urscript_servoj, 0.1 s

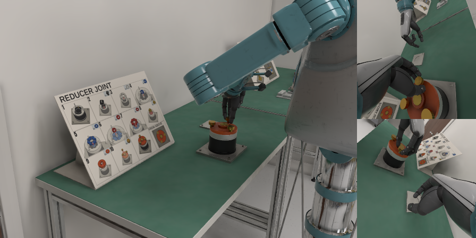R joints 85 22 -134 57 -12 33 91, 528 -145 104, 0 0 -100, 25 97 0, 10, tips 16 29 124, 15 65 126, 7 43 74. L joints 50 27 -81 104 25 -62 49, 418 22 121, -1 0 -100, -84 54 1, 26, tips 15 -26 124, 24 -67 126, 7 -67 125. Torso joints 469. Base. Camera -364 1022 589, 68 -64 -36, -68 -73 3
servoj([1.4880, 0.3764, -2.3436, 0.9990, -0.2113, 0.5722, 1.5877]) # right
rq_move(227) # right
set_thumb([0.016, 0.029, 0.124]) # right
set_index([0.015, 0.065, 0.126]) # right
set_middle([0.007, 0.043, 0.074]) # right
servoj([0.8796, 0.4712, -1.4204, 1.8122, 0.4385, -1.0762, 0.8575]) # left
rq_move(186) # left
set_thumb([0.015, -0.026, 0.124]) # left
set_index([0.024, -0.067, 0.126]) # left
set_middle([0.007, -0.067, 0.125]) # left
set_torso([0.469])
set_base([0.000, 0.000, 0.0000])

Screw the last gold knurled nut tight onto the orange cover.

servoj([1.4882, 0.3763, -2.3436, 0.9981, -0.2112, 0.5730, 1.5877]) # right
set_thumb([0.016, 0.028, 0.124]) # right
set_index([0.015, 0.065, 0.125]) # right
servoj([0.7657, 0.3311, -1.3375, 1.7990, 0.1752, -1.4466, 1.2631]) # left
rq_move(187) # left
set_thumb([0.016, -0.026, 0.124]) # left
set_index([0.024, -0.066, 0.126]) # left
